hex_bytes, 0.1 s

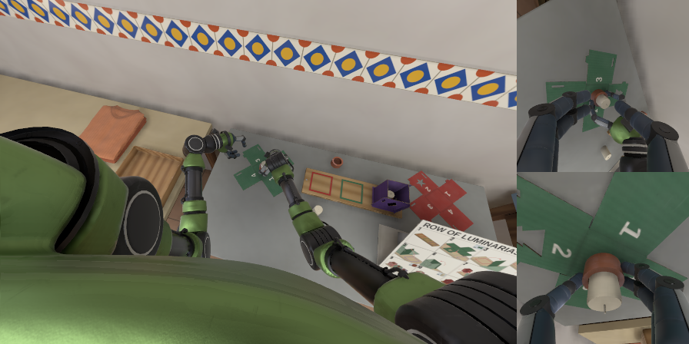R 35 881 467, -31 94 14, -41 0 -91, 48, tips 0 -33 145, 12 33 147, -12 32 146. L -83 738 483, 44 85 27, 70 -52 50, 33, tips 0 25 145, 12 -25 146, -12 -25 147. Base. Camera 908, 0 90 44, 100 0 0

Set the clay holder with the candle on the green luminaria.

80080080080080080087C80072D80D8008C08138008CD813800800800800800800BCE800800800800800800800800800800800800
